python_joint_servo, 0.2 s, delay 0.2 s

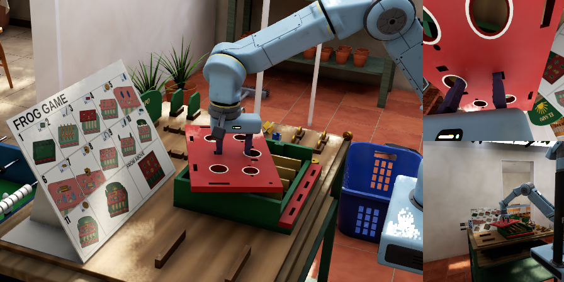R joints -46 37 -24 88 -3 69 63, 538 285 142, 0 0 -100, 90 43 0, 49. Torso joints 532. Camera 147 1438 730, 31 -85 -42, -93 -36 5
arm.servo_j([-0.801, 0.638, -0.415, 1.534, -0.046, 1.211, 1.101])
arm.gripper.move(0.049)
torso.move(0.532)

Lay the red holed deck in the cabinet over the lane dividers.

arm.servo_j([-0.759, 0.598, -0.506, 1.620, 0.006, 1.185, 1.248])
arm.gripper.move(0.039)
